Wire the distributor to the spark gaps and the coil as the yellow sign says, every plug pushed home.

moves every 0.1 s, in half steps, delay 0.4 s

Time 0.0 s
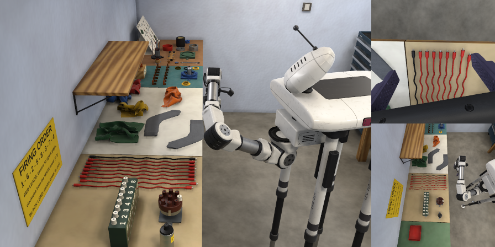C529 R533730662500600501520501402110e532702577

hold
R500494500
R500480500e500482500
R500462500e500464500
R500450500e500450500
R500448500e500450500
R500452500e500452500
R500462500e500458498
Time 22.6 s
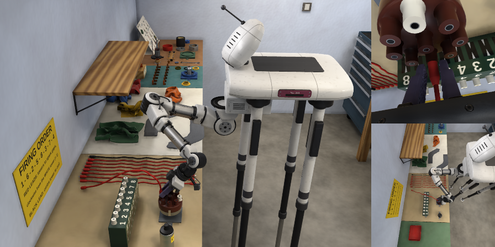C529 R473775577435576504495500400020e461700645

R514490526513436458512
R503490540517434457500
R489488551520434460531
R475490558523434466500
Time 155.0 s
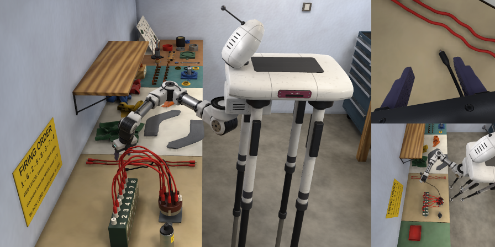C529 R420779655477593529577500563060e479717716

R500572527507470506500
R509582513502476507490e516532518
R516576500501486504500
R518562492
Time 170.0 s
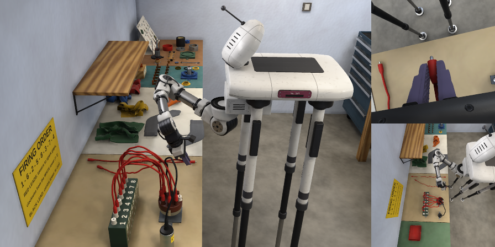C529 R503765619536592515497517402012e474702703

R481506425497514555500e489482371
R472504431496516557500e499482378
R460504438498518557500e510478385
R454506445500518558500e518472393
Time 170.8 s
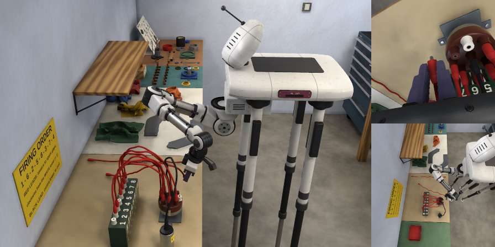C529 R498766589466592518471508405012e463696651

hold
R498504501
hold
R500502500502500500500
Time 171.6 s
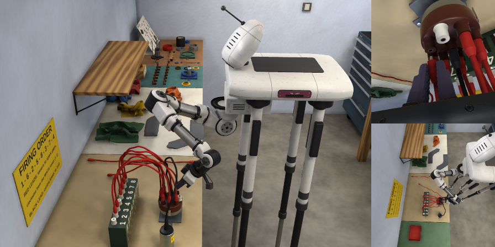C529 R490770583441577524462500408012e468692632

hold
R500506500500500502500
R500510500
R500512500
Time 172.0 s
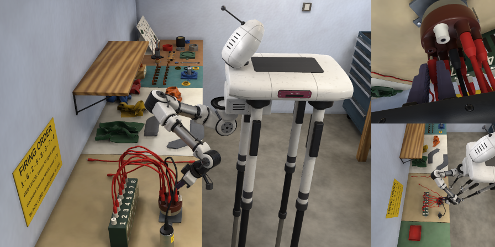C529 R490770583441577525461500408012e468692631

R500510500
R500510502
R500510500
R500514500
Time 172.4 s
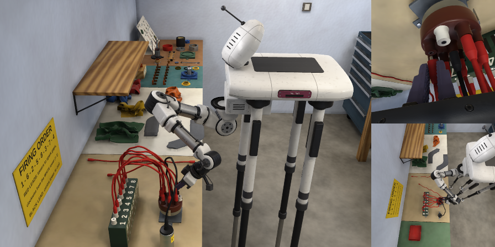C529 R490771583440576525461500408012e468692631

R500520500499500498500
R500526502497500495500
R500532502498500491500e492512506
R500538502498500491500
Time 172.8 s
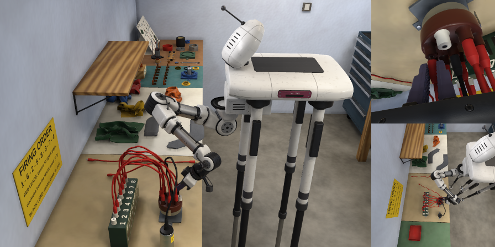C529 R490773583440576524462499408012e468693630

R500540500
R498540500
hold
hold
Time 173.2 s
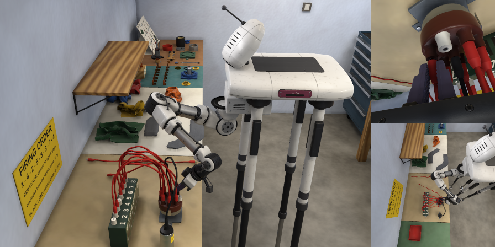C529 R490774583440576524461499408012e468694629

R500520500500500494500
R500506500501500496510
R500504500501500496508
hold
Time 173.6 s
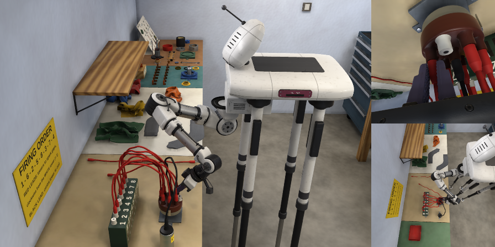C529 R490775583439576524461498408012e468694628

hold
hold
hold
R502498499
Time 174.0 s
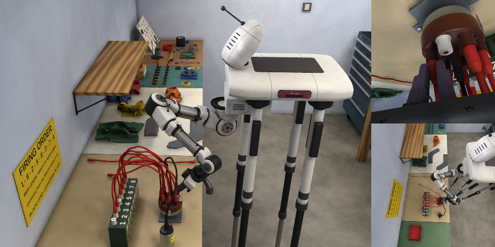C529 R490775583439575525461500408012e468694628

R520486493
R539474485498496500500
R548470479496478491500
R548472481495458478503e497488528
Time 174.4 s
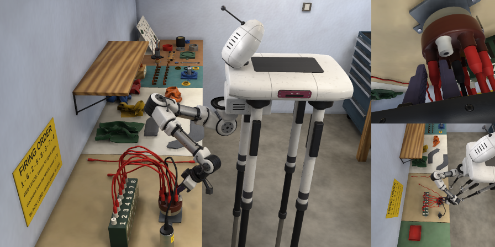C529 R490776583440576525461500408020e468695629

R540476496497444464500e478500573
R535478509501436455515e462522604
R524482527507436448500e454548627
R515486541513436446519
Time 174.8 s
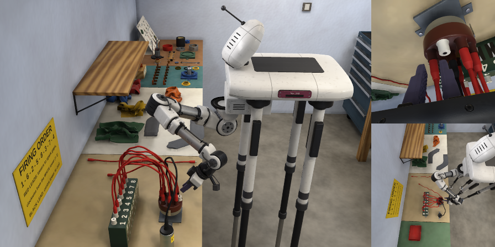C529 R496771581441578521466499406020e469693626

R499490555519438449500
R486492565523436456510
R472496573523434465500
R458498578521432474500e506540602
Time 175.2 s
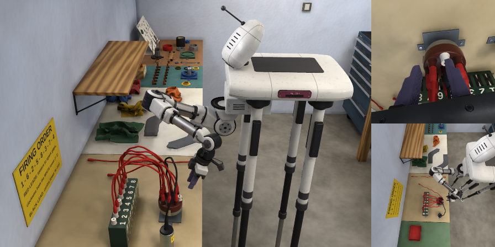C529 R503767582461592501507504400035e463697644

R443502581517432482500e521508608
R433504580514434487500e535482610
R423508580509434490500e541492607
R415510578506436491500e547490602
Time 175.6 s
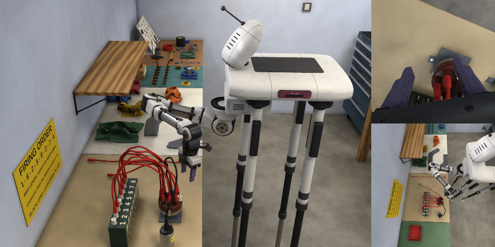C529 R500765596494600506556508418060e458712668

R407512576506436493500e546498590
R402512572507438496500e546484571
R396512569509438496500e539492559
R391512568511440497500e535482544
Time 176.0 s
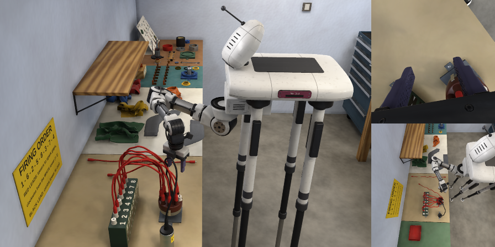C529 R486766612499599512587507451060e464712690

R387514565511442499500e529480532
R382514561510442500500e521488522
R379514557512442501500e510506517
R375516556512444503500e504512509
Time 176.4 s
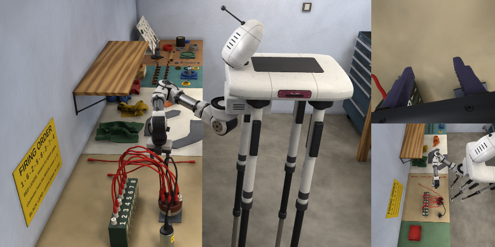C529 R466769627498599517600504492060e473711706

R374516551511444505500e501508504
R377520546513444507500e496512499
R390524535513446507500e493514496
R407530524512450509500e493514496
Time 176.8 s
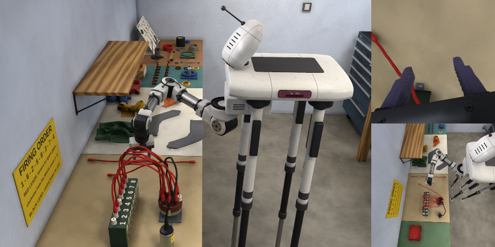C529 R443771640492597522595501530060e477710712

R440530510508458508500
R469526499506470508500
R489516493503482505500
hold
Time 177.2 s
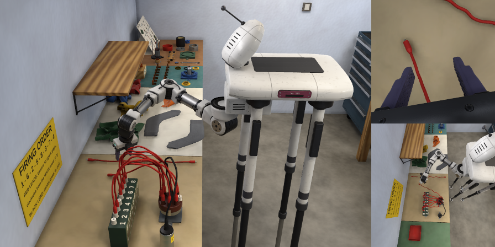C529 R420776649481595525578500563060e477712712

R500502498500498502500
hold
hold
R485510501501500502476
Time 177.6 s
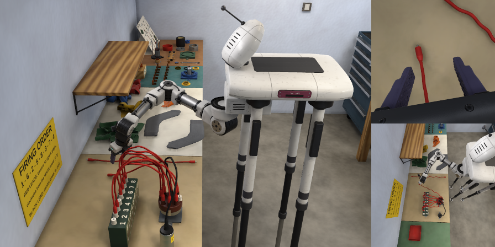C529 R414780649473593524565500576060e476714712

R468524502503498505500
R450544504505496505500
R439558505506494508500
R446572501506494508500e477534476
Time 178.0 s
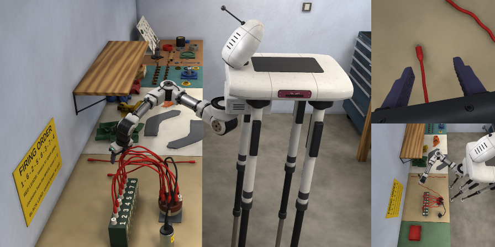C529 R414780649472593524565500576060e477714712

R462578497504494507490e479534476
R486570490503496505500
R505556489
R511538488
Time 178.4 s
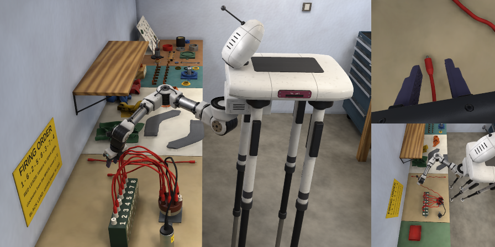C529 R404789650467591526563500578036e473719709

R510524494
R505512497
hold
R502504500500500500474
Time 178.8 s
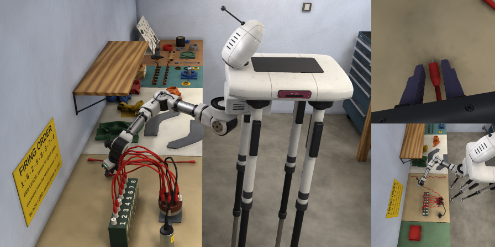C529 R402803648464589527561500580026e470725706

hold
hold
hold
hold
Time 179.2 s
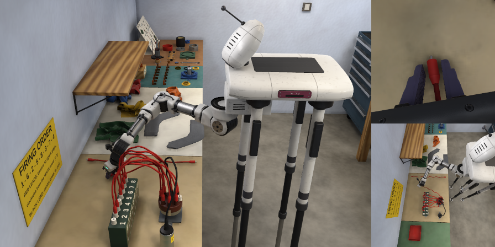C529 R403804648464589527561500580026e470727705

hold
hold
R499504498
hold
hold
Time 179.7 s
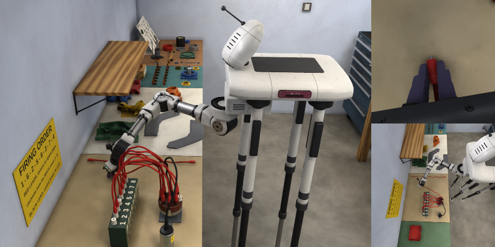C529 R403804648464589528561500579013e470727706

R504484493499500498500
R512462486495498495500
R516436469490496489500
R520426451486496482500
R518426426482494473500e483476469
R515436407479494468500e473486452
R512444394479494468500e466498438
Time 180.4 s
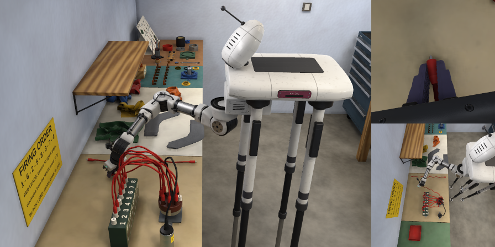C529 R404801647465590526560500580013e470726706

R511452387479494470500e464506429
R510458385479494470500e464510421
R510460385479494468500e466510413
R512464384479494468500e469512408
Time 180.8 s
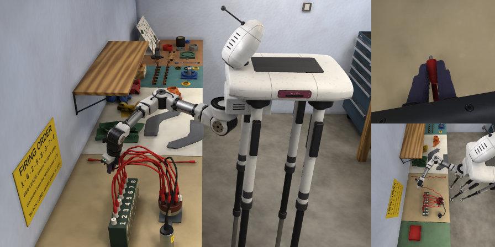C529 R407789636477596517558500582013e468721701

R513468382479494470500e473512403
R513472380480494472500e478514398
R514476378480496472500e483514393
R518480377478496472500e489516388
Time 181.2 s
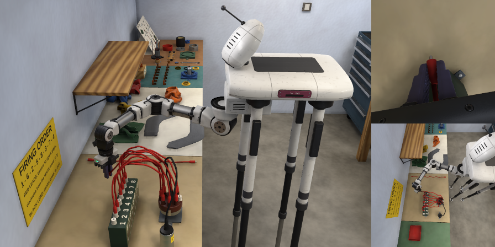C529 R409778611501600500554500584013e460723685

R524482380478496472500e499516397
R542474397481492470500
R559462420483488469500
R570468458487486470500
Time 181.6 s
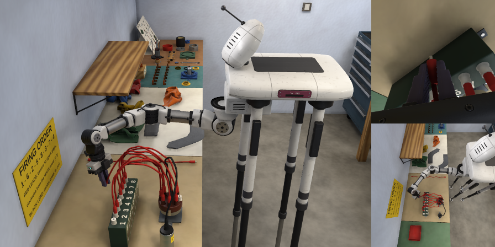C529 R412772587522597487551501586013e456726664

R567478488489484470500
R549498504492488475500
R528512503494492482500
R512514501498496491500
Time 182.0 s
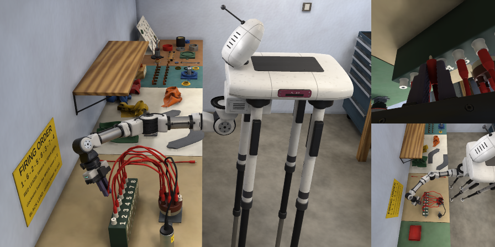C529 R418768568539589476548502588013e456728646

hold
hold
hold
R500504498502500500500
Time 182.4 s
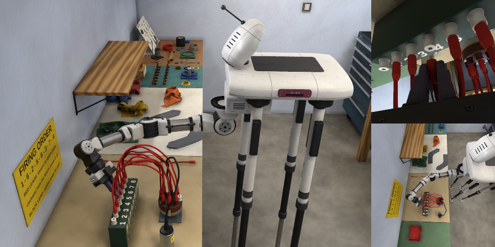C529 R430765564557578475540501592013e456733646

R500510498504500501500
R500512498504500501500
R499512498504500501500e501492496
R500510498e500498498
R500512500e500502500
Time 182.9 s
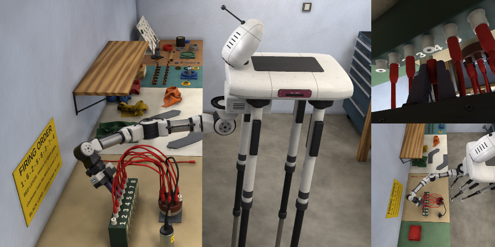C529 R431766564559577475539500592013e456734645

R500514498
R500522498
R500530498501500502500
R502538499
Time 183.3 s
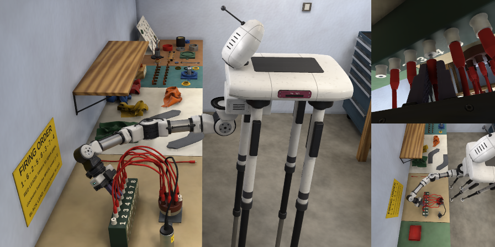C529 R431769564559578477539498592013e456734644

R500544498503502503500
R500550498
R500544498505500503500
hold
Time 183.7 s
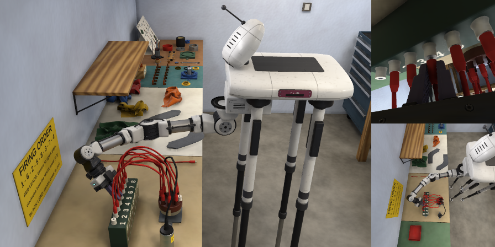C529 R431770564559578477538499592013e456734644

hold
R500524498502500499500
R500506500502500499510
R500504500500500498507
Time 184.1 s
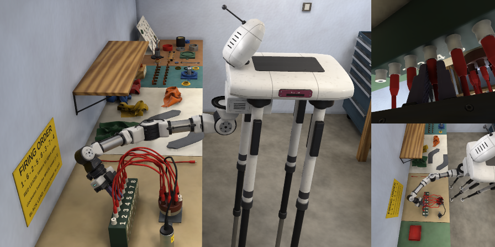C529 R431771564558578476539499592013e456735644

R500502500
hold
hold
hold
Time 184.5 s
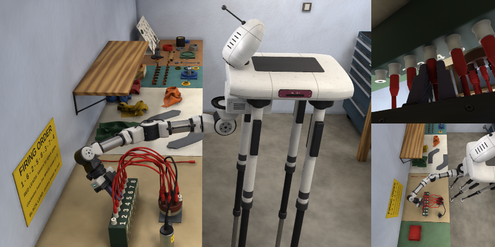C529 R431771564558578477538498592013e456736644

R498498501
R480486507
R459474517502502500500
R440466533504516507503
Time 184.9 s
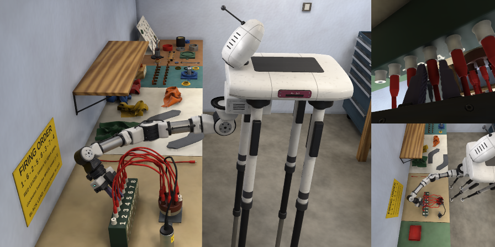C529 R431771564559578477538498592020e456736644

R432466549509530515513
R437476579513542522500
R452490601517548523508e497470637
R475506619519552523500
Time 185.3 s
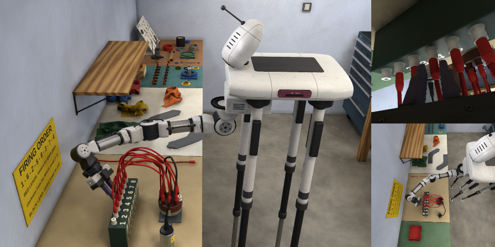C529 R425768566558578477540498592020e457734642

R496514625521552522500
R517518622522552520500e536490655
R531520615525552516500e544478637
R547520609527552515500e551470620
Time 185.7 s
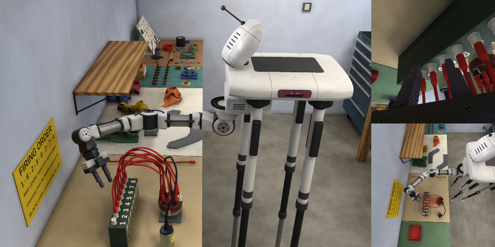C529 R414764583538588471565497576036e455729658

R559518603528552513500e553464602
R569518597531554510500e556456588
R574516593532554506500e554450571
R581518588532554504500e550452556
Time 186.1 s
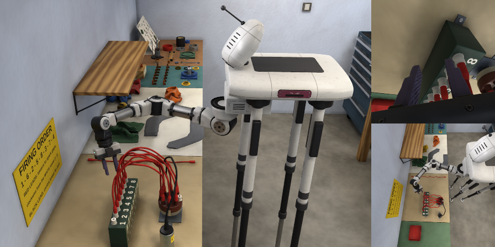C529 R418768607515596475588498547036e462725689

R586516585533554500500e548450547
R593516583534554496500e543452535
R595516581532554494500e541452527
R598518578533554490500
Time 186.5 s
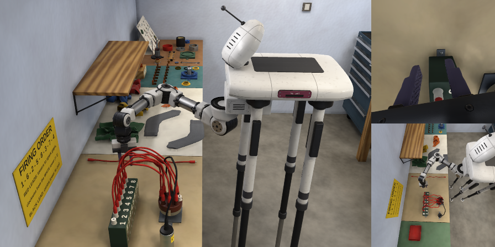C529 R431771626501600492599499512036e473717708

R601518576532552487500
R603518573531552485500e534472521
R606518572529552482500e536474521
R608520570528552478500e536480521
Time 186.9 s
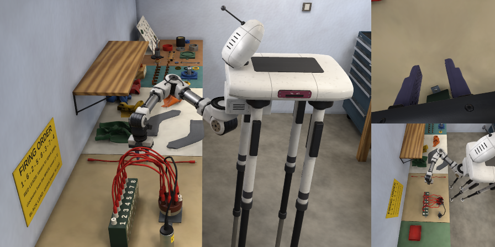C529 R447774641503599511598500479036e482707716

R609520566527552476500e538490528
R608522564523554475500e544498531
R607524559521554472500e547500534
R604528555520554470500e549506537
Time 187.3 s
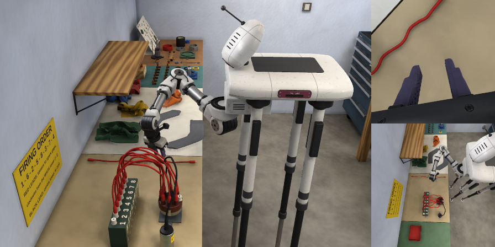C529 R470779658521594529581500441036e490701721

R597530549516554467500e547516534
R582534537514554468500
R562538526509550471500
R538534514506538477500
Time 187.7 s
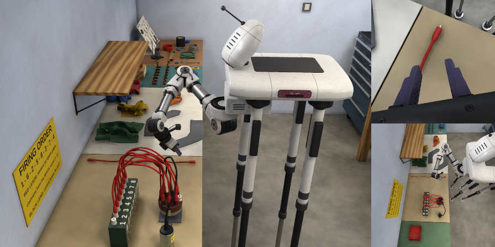C529 R492784670547583530554500416036e499700727

R517526504504526483500
R506514500502514490500
hold
hold
